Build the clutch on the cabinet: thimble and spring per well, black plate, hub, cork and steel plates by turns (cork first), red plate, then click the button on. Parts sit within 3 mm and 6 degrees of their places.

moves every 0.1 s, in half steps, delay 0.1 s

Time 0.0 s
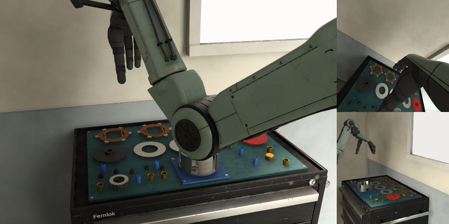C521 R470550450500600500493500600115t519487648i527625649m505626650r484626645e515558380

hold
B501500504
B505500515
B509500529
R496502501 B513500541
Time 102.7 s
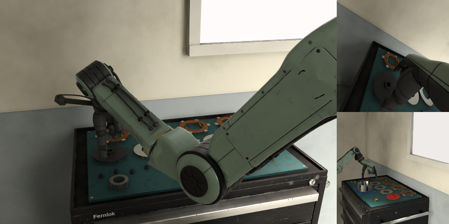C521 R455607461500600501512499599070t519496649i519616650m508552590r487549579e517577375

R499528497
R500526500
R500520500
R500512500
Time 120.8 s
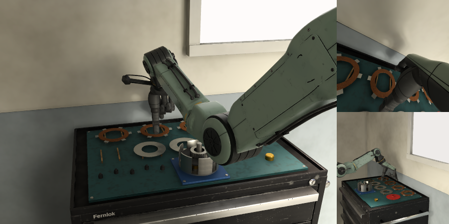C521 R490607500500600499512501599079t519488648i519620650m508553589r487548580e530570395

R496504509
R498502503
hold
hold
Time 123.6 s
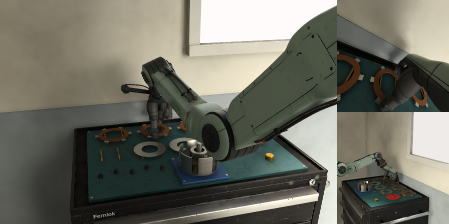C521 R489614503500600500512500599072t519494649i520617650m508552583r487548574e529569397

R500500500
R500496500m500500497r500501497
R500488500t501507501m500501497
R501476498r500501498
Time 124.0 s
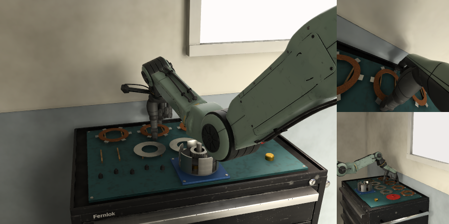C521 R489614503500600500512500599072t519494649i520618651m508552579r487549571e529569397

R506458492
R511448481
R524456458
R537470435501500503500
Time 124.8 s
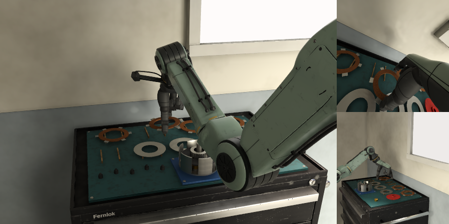C521 R499599484497600502512499599072t520495649i520618650m508553577r487550569e537580384

R553476405498500503500
R553474405498500503500
R551474407498500503500
R552476410
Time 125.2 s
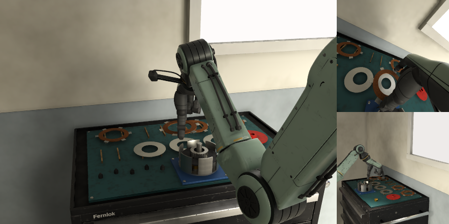C521 R511594464494600502512499599072t520495649i520618650m508553577r487550569e545589370

R544484421496498502500
R534494436
R523504460497500501500
R511514483
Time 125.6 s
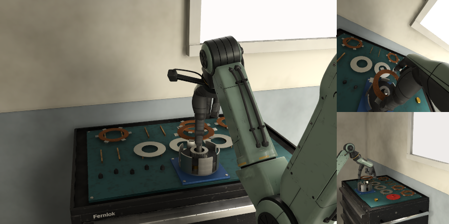C521 R520590446492600502511499599072t520495649i520618650m508553577r487550569e551593358

R502516497
R500510500
hold
hold
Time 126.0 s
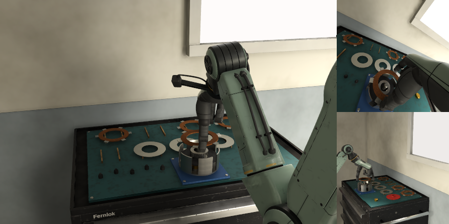C521 R521593444492600501511500599072t520495649i520618650m508553577r487550569e553594355

R500500500
hold
hold
R500502500
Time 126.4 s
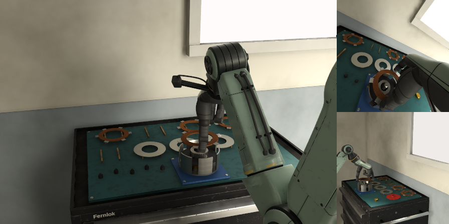C521 R521593444492600501511500599072t520495649i520618650m508553577r487550569e553594355

R501508498501500503500
R501514498501500506500t499506501r499501499
R503516499497500505500
R503518502491500506500
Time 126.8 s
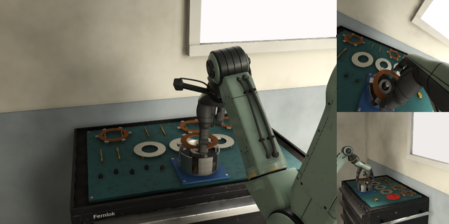C521 R522595444489599501511501599072t519495649i520618650m508553577r486551568e554594353

R501520506486500507500
R500520507482500505500
R501518506482500505500
R502518504482500505500
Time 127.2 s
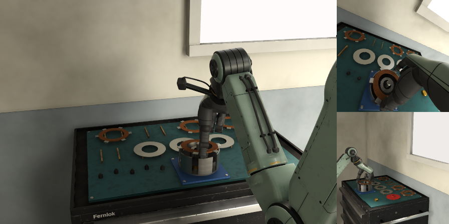C521 R522599444485598489511513599072t519494649i520618651m508553577r486551568e554594356

R502516504485500504500
R502512504488500504500t500505501i500495501
R502508501493500503500t500502500i500498500
R500506500497500501500t499500500i500501500
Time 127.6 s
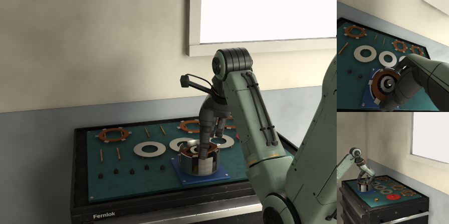C521 R522602445482596479511523597073t519493649i519617651m508553577r486551568e553593361

hold
Rt499500501i500501500
Ri500501500
Rt500498500i501502499
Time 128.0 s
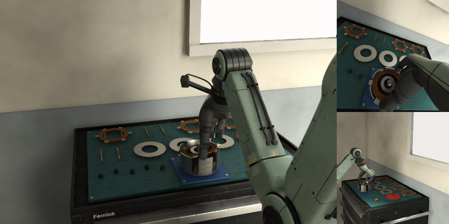C521 R522602445482596478511524596076t519491649i519619650m508553577r486551568e553593362

Rt500496499i500505499m500499504r500499503
Rt500496499m500500507r501498507
Rt501496499m500500507r501497508
Rt501499500m500500507r500498507
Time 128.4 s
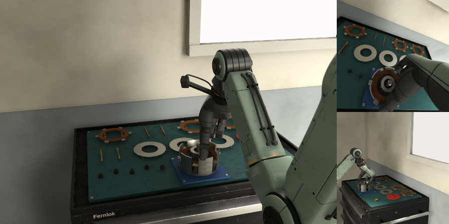C521 R522603445482596478511524597082t519487648i520623649m508553582r486550573e553593361

Ri500501500m500500506r500499505
Rt500501500r500500503
hold
hold
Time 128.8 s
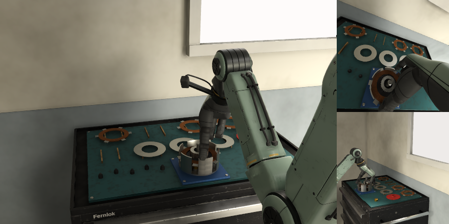C521 R522603445482596478511524597082t520487648i520625648m508553589r487548579e553593361

hold
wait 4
R501486506
R507472514504500498500t500507501i500498500
R520474542509500494500t500508501i500495501
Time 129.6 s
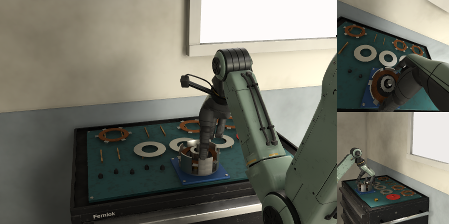C521 R522602445482596478511524597082t520487647i520625649m508553589r487548579e553592362

R532486570512500489500i500496501
R537492584516498487500i500495501
R541494589519498486500
R543494590519500486500i500497500
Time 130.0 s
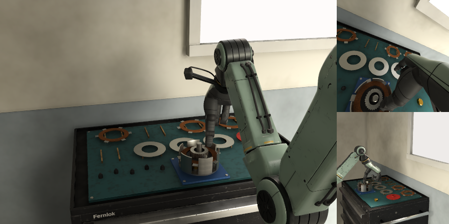C521 R528598459489598487511515598072t520495648i520619650m508553589r487548579e553590370

R541502586517500485500
R532526570515500489500
R521548548512500493500
R511548522508500496500
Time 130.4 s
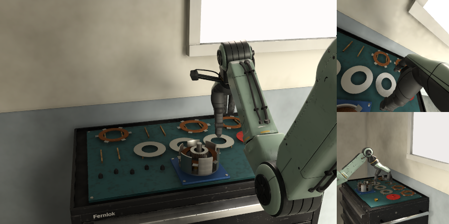C521 R537599477498600498511502599070t520495648i520616650m508553589r487548579e553587376

R504534505
R500518500
R500508500
hold
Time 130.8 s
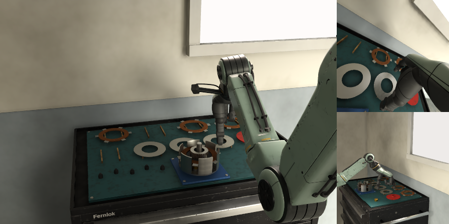C521 R539607480500600501511499599070t520495648i520616650m508553589r487548579e554588374

R500502500
hold
hold
hold
R499510502
